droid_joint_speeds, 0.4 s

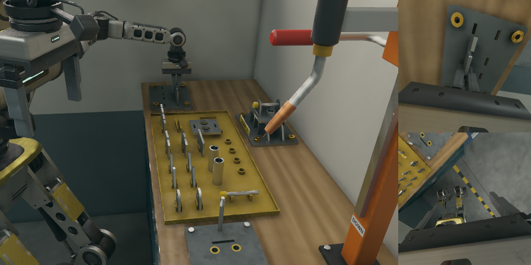R joints -11 139 39 97 142 -99 34, 350 -257 396, 0 0 -100, 0 -100 0, 110. L joints 105 107 -112 81 87 -81 -91, 236 649 39, 0 -1 -100, -91 -41 0, 6. Torso joints 343. Base. Camera 683 -681 653, -22 84 -50, 96 27 4

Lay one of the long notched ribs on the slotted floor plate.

[0.00, 0.00, 0.00, 0.00, 0.00, 0.00, 0.00, 0.00, 0.00, 0.00, 0.00, 0.00, 0.00, 0.00, 0.00, 0.75, 0.000, 0.000, 0.000, 0.000]
